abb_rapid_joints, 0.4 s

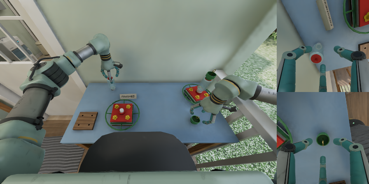R joints 91 75 -104 126 -126 95 74, 361 -368 94, 0 0 -100, -63 78 0, 65, tips 0 -40 147, 35 20 147, -35 20 147. L joints 85 23 -78 63 121 -119 90, 627 184 158, 0 0 -100, -98 -19 0, 68, tips 0 42 147, 36 -21 147, -36 -21 147. Torso joints 367. Base. Camera 104 -2 599, 66 -1 -75, -1 -100 0
T_ROB_R: MoveAbsJ [90.9,74.9,-103.5,125.7,-126.1,95.0,74.1], vmax, fine, tool0;
T_ROB_R: g_MoveTo 64.9;
T_ROB_R: Set_thumb [0.0,-40.3,146.8];
T_ROB_R: Set_index [34.9,20.4,146.6];
T_ROB_R: Set_middle [-35.1,20.4,146.7];
T_ROB_L: MoveAbsJ [85.2,23.3,-78.1,62.8,121.5,-119.1,89.9], vmax, fine, tool0;
T_ROB_L: g_MoveTo 67.5;
T_ROB_L: Set_thumb [0.0,42.3,146.9];
T_ROB_L: Set_index [35.9,-20.7,146.6];
T_ROB_L: Set_middle [-36.0,-20.7,146.7];
Set_torso [367.1];
Set_base [0.0,0.0,0.0];

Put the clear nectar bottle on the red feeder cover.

T_ROB_R: MoveAbsJ [90.9,75.0,-103.5,125.8,-126.1,95.1,74.1], vmax, fine, tool0;
T_ROB_R: Set_thumb [0.0,-40.7,146.9];
T_ROB_R: Set_index [35.2,20.1,146.6];
T_ROB_R: Set_middle [-35.4,20.6,146.7];
T_ROB_L: MoveAbsJ [85.5,18.4,-75.4,45.7,117.7,-118.7,77.1], vmax, fine, tool0;
T_ROB_L: g_MoveTo 67.8;
T_ROB_L: Set_thumb [0.0,42.4,146.8];
T_ROB_L: Set_index [36.1,-20.7,146.5];
T_ROB_L: Set_middle [-36.0,-21.4,146.7];
Set_base [0.1,0.0,0.0];
